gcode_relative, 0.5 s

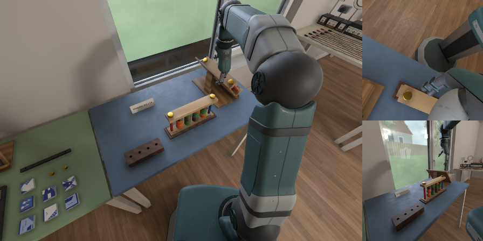R 627 96 1106, 56 20 -80, -75 -27 -60, 96, tips 15 -12 123, 24 104 125, 6 106 125. Base. Camera 12 183 1530, 58 8 -81, 13 -99 0

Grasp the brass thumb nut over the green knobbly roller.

M2
